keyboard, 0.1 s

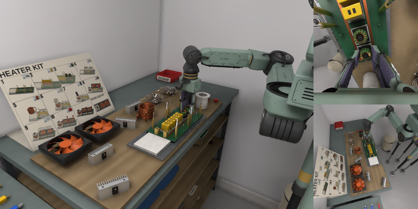R 162 456 951, 3 100 3, -68 0 74, 31. Base. Camera 514, 2 42 91, 100 -4 0

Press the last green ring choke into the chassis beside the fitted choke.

> f4 x10
